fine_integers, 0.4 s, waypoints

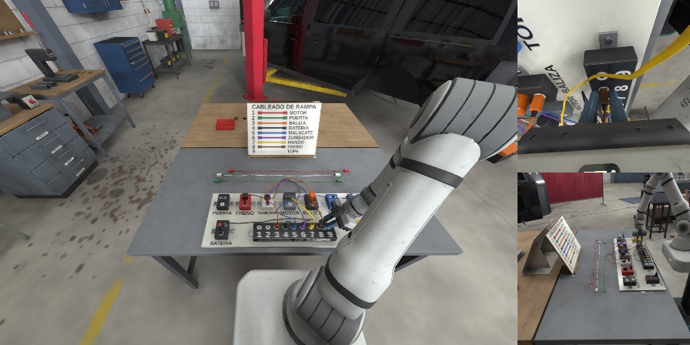R 343 -116 906, -1 54 -84, -100 0 1, 18. Base. Head 0 46. Camera 4 150 1561, 70 0 -72, 0 -100 0
34268,-11573,90648,-19004,18996,5675,1777,0,0,0,-14,8008

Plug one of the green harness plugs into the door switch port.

34288,-12213,91686,-18994,18997,5679,1777,2,2,-3,-12,8000
